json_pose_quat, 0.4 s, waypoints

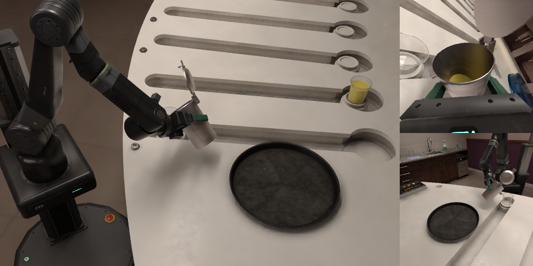R 266 464 126, -8 88 -47, 55 43 72, 86. Camera 1151 -82 1114, -60 38 -70, 54 84 0
{"arm": {"position": [0.266, 0.464, 0.126], "rotation": [0.179, -0.226, -0.827, -0.483], "gripper": 0.086}}

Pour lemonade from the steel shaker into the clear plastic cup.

{"arm": {"position": [0.230, 0.490, 0.120], "rotation": [0.134, -0.109, -0.832, -0.527], "gripper": 0.076}}
